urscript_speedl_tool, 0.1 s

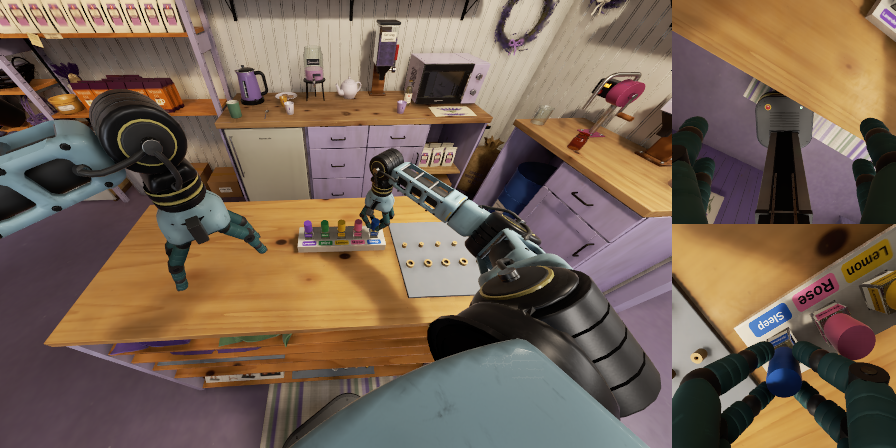R 132 539 514, 0 100 1, -88 0 48, 13, tips 18 -15 131, 19 14 131, -19 15 131, -19 -15 131. L -199 323 225, 0 100 0, 84 0 54, 112, tips 19 66 131, 19 -66 131, -19 -66 131, -19 66 131. Head -33 47. Camera 636, 0 73 68, 100 0 0

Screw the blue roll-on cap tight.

speedl(in_tool([-0.003, 0.003, -0.011, 0.00, 0.05, -2.04]), a=5) # right
rq_move(226) # right
set_thumb([0.000, 0.000, 0.000]) # right
set_index([0.000, 0.000, 0.000]) # right
set_middle([0.000, 0.000, 0.000]) # right
set_ring([0.000, 0.000, 0.000]) # right
speedl(in_tool([0.000, 0.000, 0.000, 0.00, 0.00, 0.00]), a=5) # left
rq_move(0) # left
set_thumb([0.000, 0.000, 0.000]) # left
set_index([0.000, 0.000, 0.000]) # left
set_middle([0.000, 0.000, 0.000]) # left
set_ring([0.000, 0.000, 0.000]) # left
set_head([0.00, 0.00])
